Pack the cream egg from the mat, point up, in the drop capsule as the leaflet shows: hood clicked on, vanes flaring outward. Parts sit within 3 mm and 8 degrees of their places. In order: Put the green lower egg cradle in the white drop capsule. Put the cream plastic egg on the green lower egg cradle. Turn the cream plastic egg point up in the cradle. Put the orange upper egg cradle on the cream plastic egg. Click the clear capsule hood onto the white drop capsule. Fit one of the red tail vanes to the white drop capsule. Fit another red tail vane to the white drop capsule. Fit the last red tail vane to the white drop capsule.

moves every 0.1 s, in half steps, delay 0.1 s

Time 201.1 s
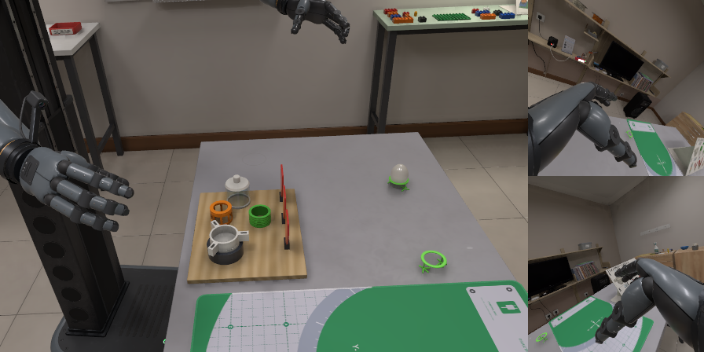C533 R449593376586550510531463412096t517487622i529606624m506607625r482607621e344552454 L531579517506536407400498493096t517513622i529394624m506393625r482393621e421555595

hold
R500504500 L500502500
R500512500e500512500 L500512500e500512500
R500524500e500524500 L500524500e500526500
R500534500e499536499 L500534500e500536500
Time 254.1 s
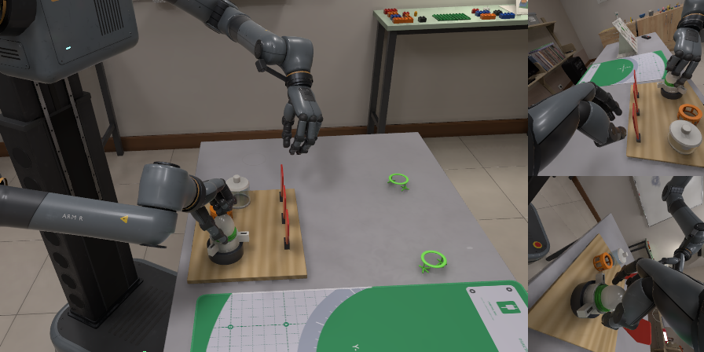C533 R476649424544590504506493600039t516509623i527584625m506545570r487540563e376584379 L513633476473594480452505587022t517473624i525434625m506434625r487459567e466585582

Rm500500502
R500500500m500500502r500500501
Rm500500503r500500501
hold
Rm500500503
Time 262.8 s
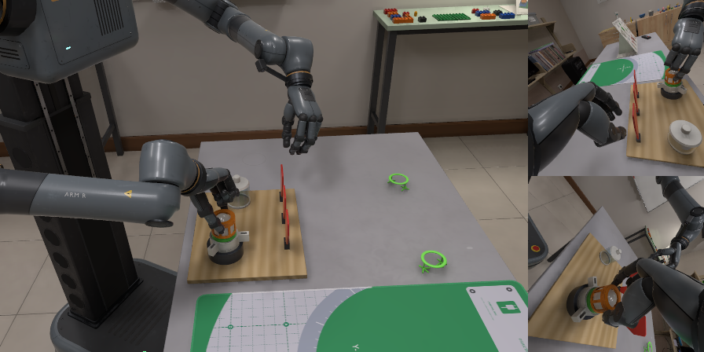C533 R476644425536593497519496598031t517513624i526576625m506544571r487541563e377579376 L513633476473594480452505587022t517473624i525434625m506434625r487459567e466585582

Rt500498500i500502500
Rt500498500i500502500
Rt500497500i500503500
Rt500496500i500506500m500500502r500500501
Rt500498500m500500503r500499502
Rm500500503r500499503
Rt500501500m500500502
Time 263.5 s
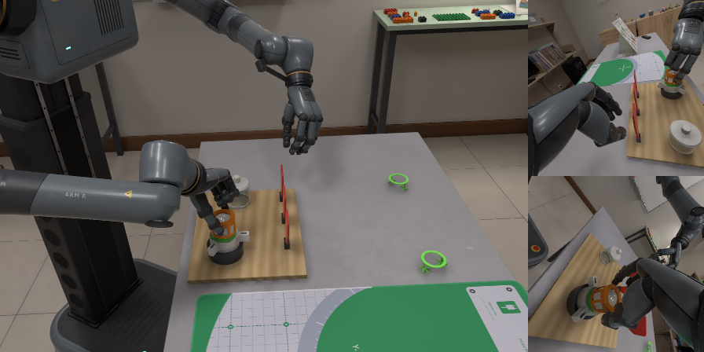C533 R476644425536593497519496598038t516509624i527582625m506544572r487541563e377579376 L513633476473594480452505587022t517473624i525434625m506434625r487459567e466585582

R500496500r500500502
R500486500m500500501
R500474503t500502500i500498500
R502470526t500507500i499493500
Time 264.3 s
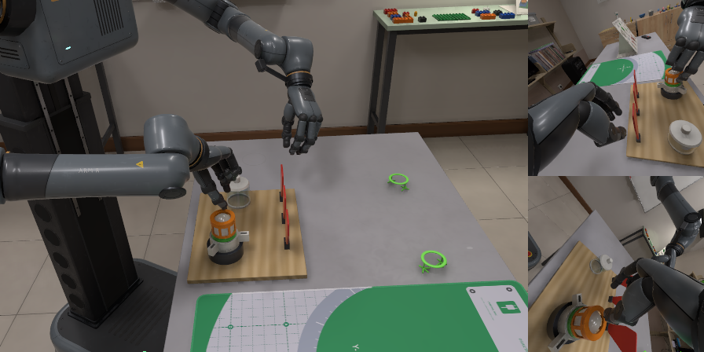C533 R477637438536593497521495598022t517519624i526572625m506544575r487540566e381578376 L513633476473594480452505587022t517473624i525434625m506434625r487459567e466585582

R509500601504504499500t501504499i500493498m500500497r500500497
R507502597504504499500t500501500i500500499m500500501r500500501
R508506588503504500500m500500501r500500501
R507510575i500504501
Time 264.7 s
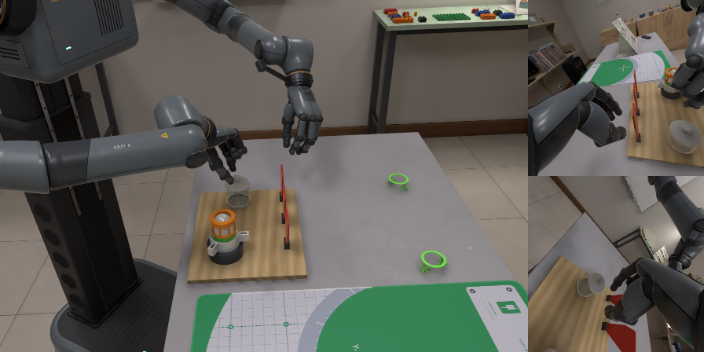C533 R479638459536593499524492597017t517522623i525568624m506544574r487540566e390582380 L513633476473594480452505587022t517473624i525434625m506434625r487459567e466585582

R503512557501502499500
R502516531
R501518510
R500512500
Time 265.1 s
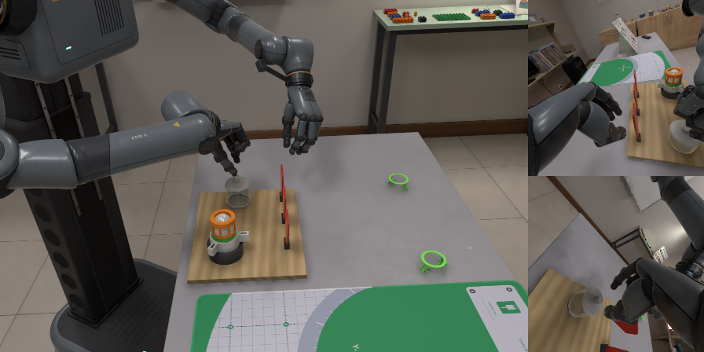C533 R480641469536593499525492596019t517522624i526571625m506544575r487540567e396587385 L513633476473594480452505587022t517473624i525434625m506434625r487459567e466585582

hold
hold
hold
hold
R499510499
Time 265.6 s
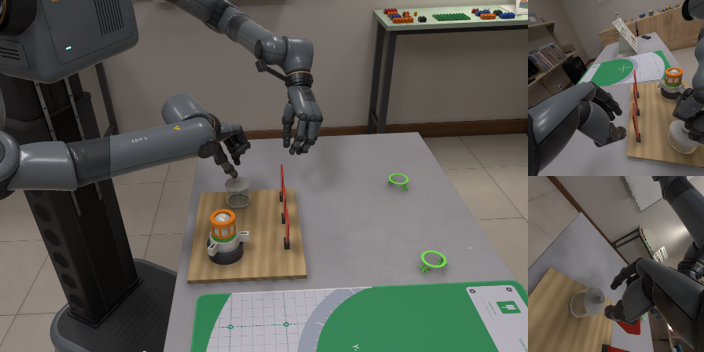C533 R480642469537593499525491596019t517522624i526571625m506544575r487540567e396587386 L513633476473594480452505587022t517473624i525434625m506434625r487459567e466585582

R499520499t500504500i500497500
R497526500i500498500
R500526500t500507499i499494499m500500498r500500498
R500522500t500505500i500496500m500501500r500499500
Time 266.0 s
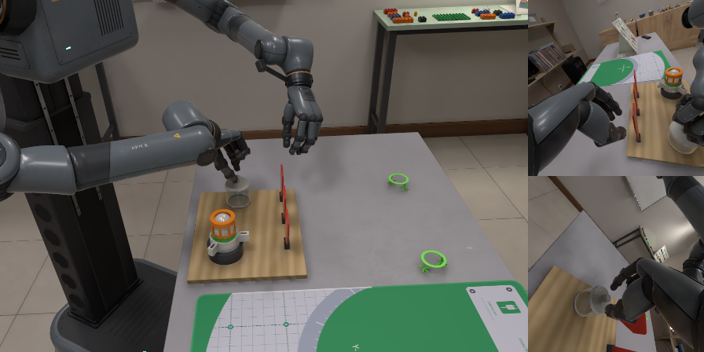C533 R479646469536593499525491596015t517525624i525569625m506544575r487540567e395589387 L513633476473594480452505587022t517473624i525434625m506434625r487459567e466585582

R500516500t500504500i499491500m500500501r500500501
Rt500503500i500497500m500500501r500500501
R500502500t500504500i500495500
Rt500504500i500497500
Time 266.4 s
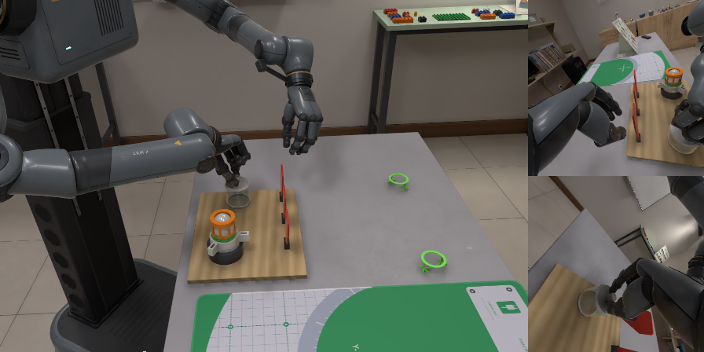C533 R479649469536593499525491596006t517530624i525562625m506544575r487540567e395590388 L513633476473594480452505587022t517473624i525434625m506434625r487459567e466585582

Rt500501500i500498500
Rt501505498i500494498m500500498r500500498
Rt501509497i499491496m500500497r500500497
R500498500t501510497i499491497m500500497
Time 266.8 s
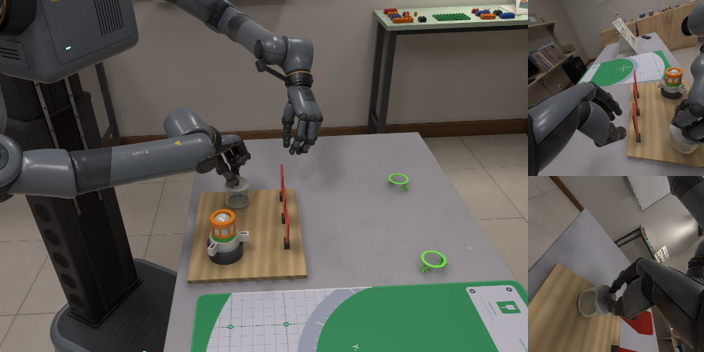C533 R479649469537593499525491596003t517532623i525560625m506544574r487540566e395590388 L513633476473594480452505587022t517473624i525434625m506434625r487459567e466585582

R500486500i499491497m500500497r500500497
R499468499m500500497r500500497
R499448493m500500497r500500497
R499432484501500501500m500500497r500500497
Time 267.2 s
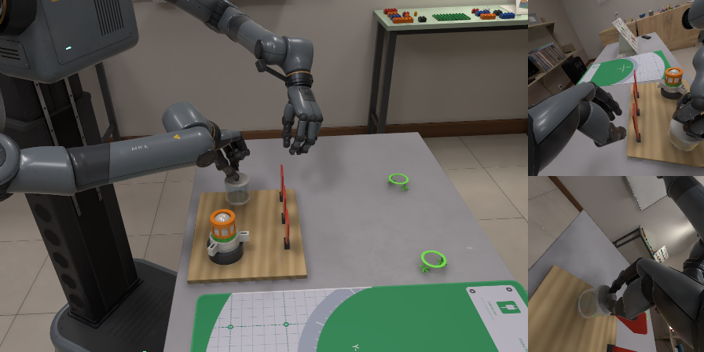C533 R479645469537593499525491596002t516533623i525559624m506544570r487540562e395589387 L513633476473594480452505587022t517473624i525434625m506434625r487459567e466585582

R500420465501502504500
R499420446503502506500m500500497r500501497
R499434425503500506500
R499448411501500507500
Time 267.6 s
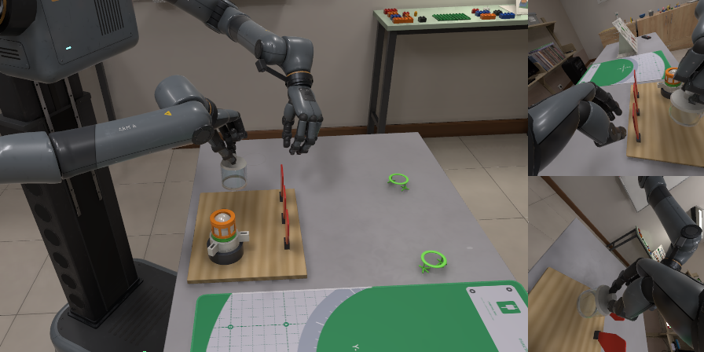C533 R479629460534594500526491596002t516533623i525559624m506544567r487541559e393582381 L513634476473594480452505587022t517473624i525434625m506434625r487459567e466585582

R497462402502502509500t503509497m500500497r500501498
R497474399502502509500
R498484404502502509500
R499488411502502509500
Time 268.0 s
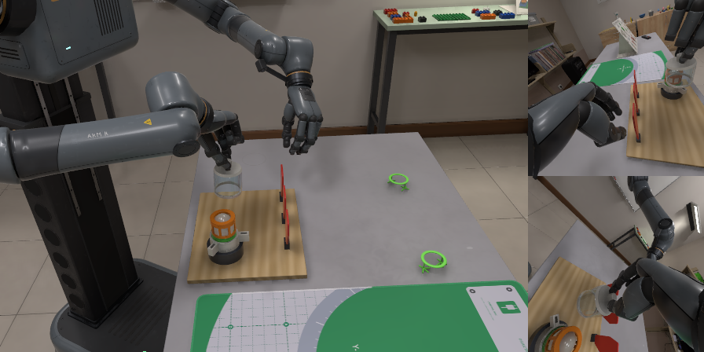C533 R478621439529596501528491596002t516533623i525559624m506544564r487542557e385575375 L513633476473594480452505587022t517473624i525434625m506434625r487459567e466585582

R499492422501502507500
R500500441500500506500
R500512467
R500518489
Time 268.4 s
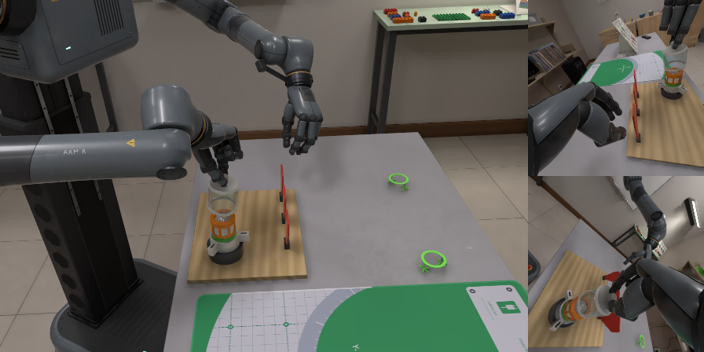C533 R478620424524597502528491595002t516533623i525559624m506544563r487542556e381571373 L513633476473594480452505587022t517473624i525434625m506434625r487459567e466585582

hold
R500504500
hold
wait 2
R500504500503500503500
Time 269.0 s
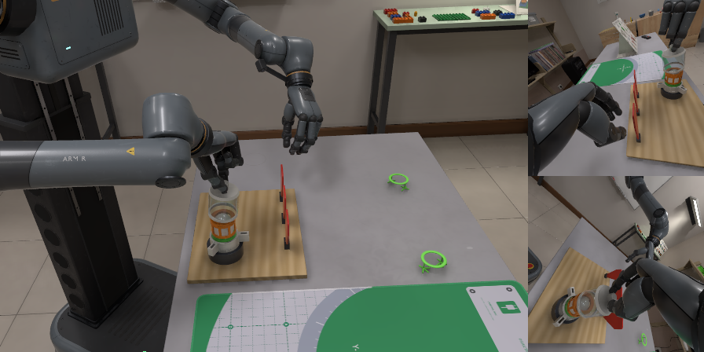C533 R478623423524597502528491595002t516533623i525559624m506544563r487542556e381572373 L513633476473594480452505587022t517473624i525434625m506434625r487459567e466585582

R501510501506500503500
R503512500
R500510500
R497506500
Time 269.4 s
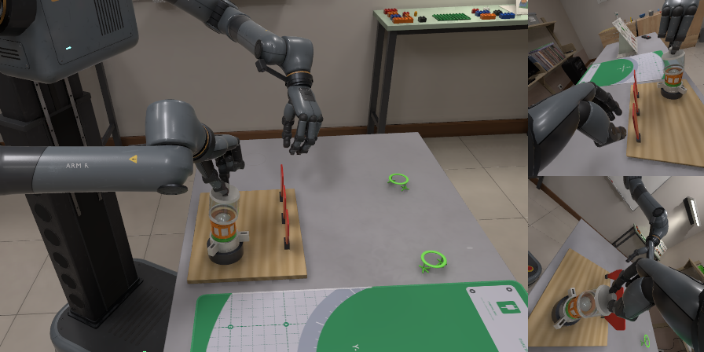C533 R479624424523597504529489595002t516533623i525559624m506544563r487542556e381574374 L513633476473594480452505587022t517473624i525434625m506434625r487459567e466585582

R493504501
R493504501
R493504501499500496500
R493504501498500491500
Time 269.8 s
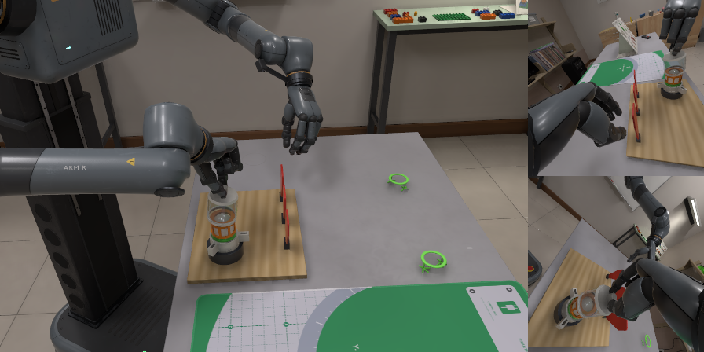C533 R478625424523597504529489595002t516533623i525559624m506544563r487542556e380574374 L513633476473594480452505587022t517473624i525434625m506434625r487459567e466585582

R491504502496502487500
R487504504495500486500
R489502502495500486500
R494500503496500490500
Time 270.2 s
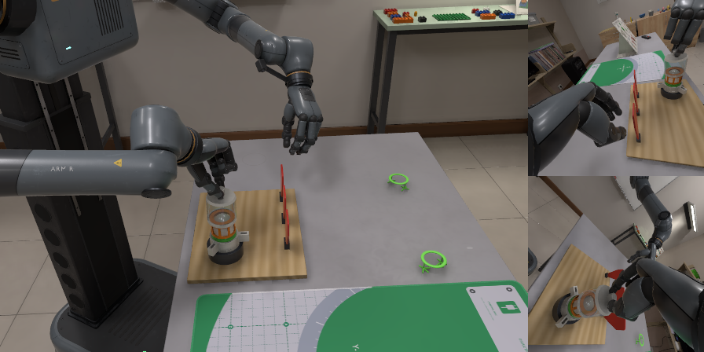C533 R476626424532595501528490596002t516533623i525559624m506544563r487542556e375574374 L513633476473594480452505587022t517473624i525434625m506434625r487459567e466585582

R499500501499500496500
hold
hold
R499508501
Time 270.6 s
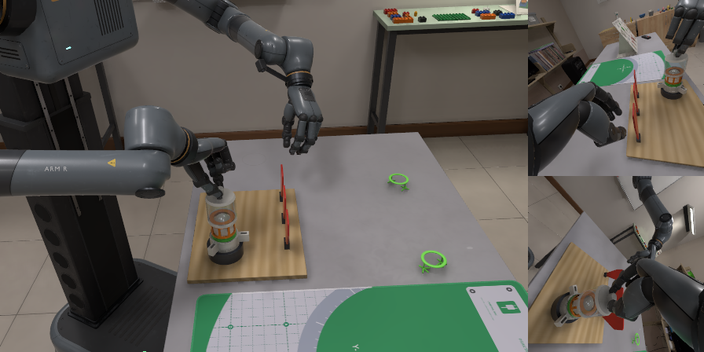C533 R475626424535594500528490596002t516533623i525559624m506544563r487542556e373574374 L513634476473594480452505587022t517473624i525434625m506434625r487459567e466585582

R498520504
R500528503
R500528500
R500528500
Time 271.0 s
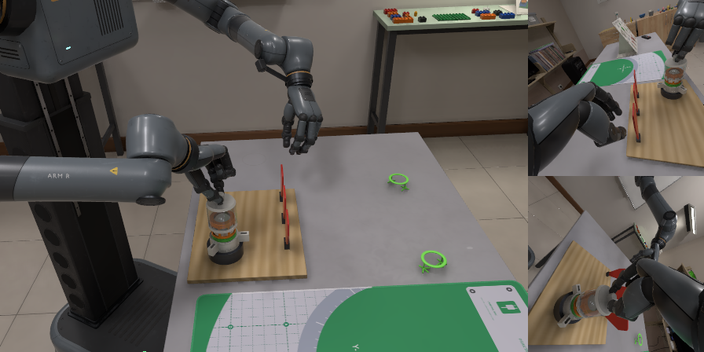C533 R475631425535594500528490596002t516533623i525559624m506544563r487542556e373576374 L513633476473594480452505587022t517473624i525434625m506434625r487459567e466585582

R500526500
R499518501
R499514501
R500512500
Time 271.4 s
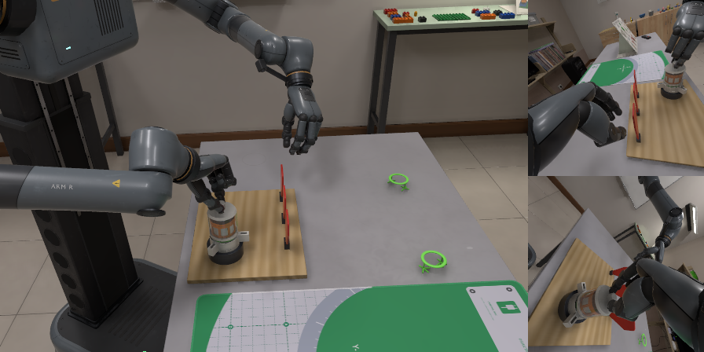C533 R475636425535594500527490596002t516533623i525559624m506544563r487542556e373578376 L513633476473594480452505587022t517473624i525434625m506434625r487459567e466585582

R500512500
R499514499
R499518499
R499520499
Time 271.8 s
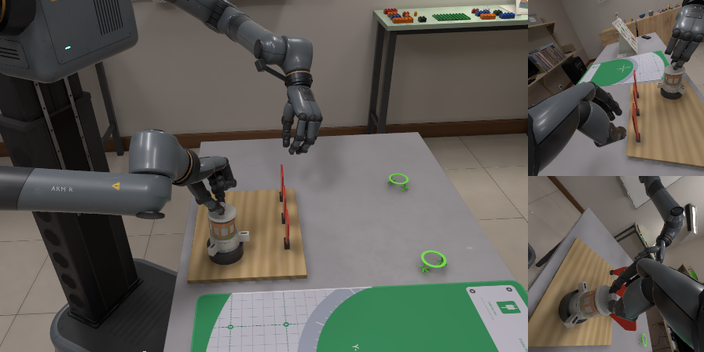C533 R475636425536593500528489596002t516533623i525559624m506544563r487542556e373579376 L513633476473594480452505587022t517473624i525434625m506434625r487459567e466585582

R499520499t504509498m500501500r500501500
R499514499t502509498
R499506499
R500500497
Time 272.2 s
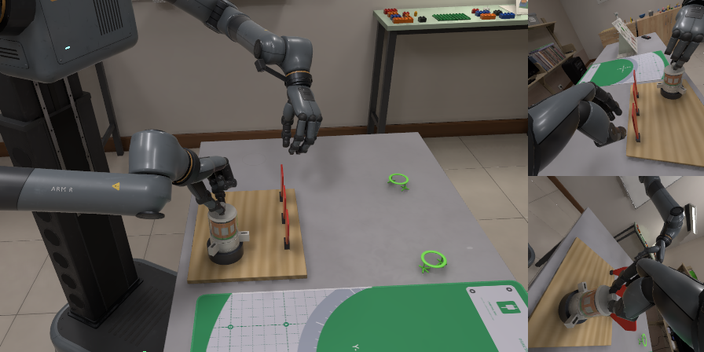C533 R475636425536593500528489595002t516533623i525559624m506545563r486543556e373579376 L513633476473594480452505587022t517473624i525434625m506434625r487459567e466585582

R500496497
R499494499
hold
hold
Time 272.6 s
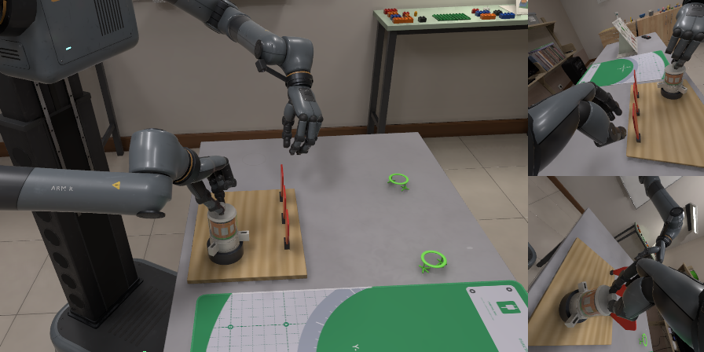C533 R475636425535594500528490596003t516533623i525559624m506545563r486543556e373578376 L513633476473594480452505587022t517473624i525434625m506434625r487459567e466585582

hold
R500496500
R500494500
hold
hold
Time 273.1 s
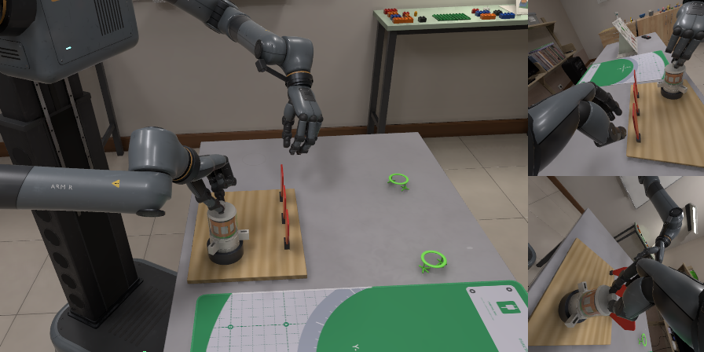C533 R475635425535594500528490596003t516533623i525559624m506545563r486543556e373578376 L513633476473594480452505587022t517473624i525434625m506434625r487459567e466585582

hold
R500502500 L499500499501494501500
R500504500t501507498i499493498 L497498497501488501500
R500504500t501502499i500498499 L496498496500480500500
Rt500499500i500501500 L495498494499472499500
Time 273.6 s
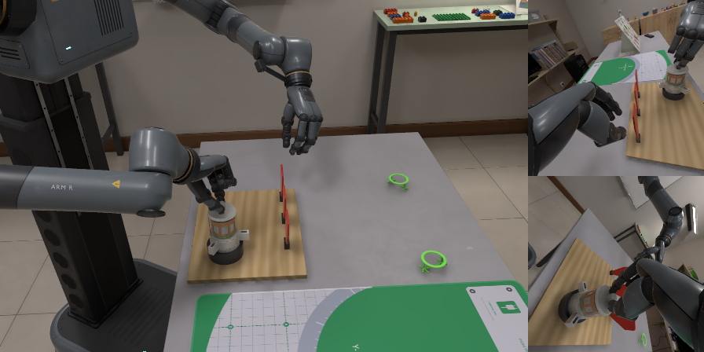C533 R475636425535594500528490596003t516533623i525559624m506545563r486543556e373578376 L513633475473594480448504585022t517473624i525434625m506434625r487459567e465585582

Rt500499500i500501500 L493498493500466500500
Rt500498500i500502500 L492496491500462500500
Rt500498500i500502500 L492496491500460500500
Rt500497500i500503500 L492498488500460500500
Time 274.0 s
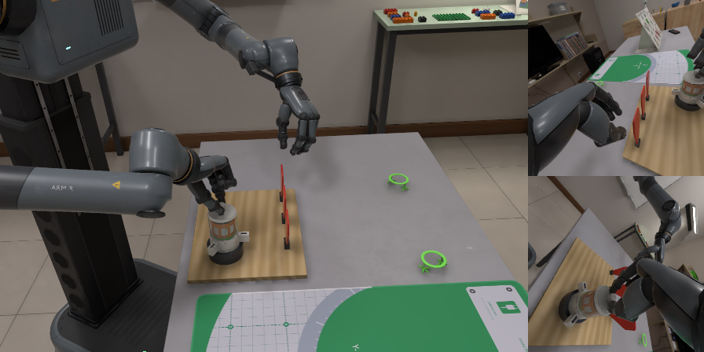C533 R475636425535594500528490596006t516531623i525561625m506545563r486543556e373578376 L512633474479594474429504570022t517473624i525434625m506434625r487459567e459591581

Ri500503500m500499503r500499502 L492498488500460500500
R500498500t501498500i500503500m500499507r500498506 L492498488500462500500
R500486500m500498507r500497507 L491500490501462499500
R496470498m500500507r500498506 L491500490501462499500
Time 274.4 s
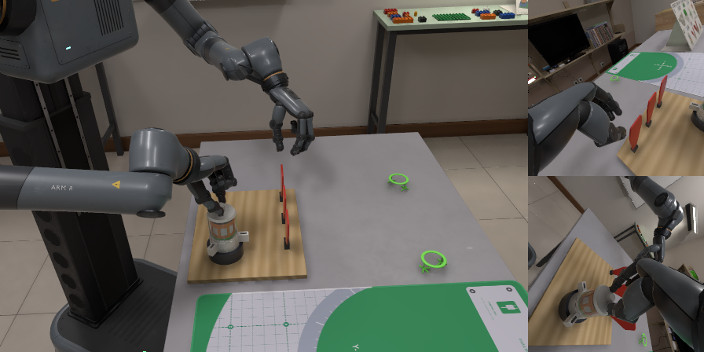C533 R475636425535594500528490596009t516528623i525564625m506544566r487542559e373578376 L510632471487594468412504547022t517473624i525434625m506434625r487459567e450600576

R481456488m500500505r500500505 L492500488500464500500
R463446474t500496500i500504500 L493500490500464500500
R446442462t500490500i501509500 L491502490500464500500
R435438454t500485500i501514500m500500501r500500501 L491502490501466499500
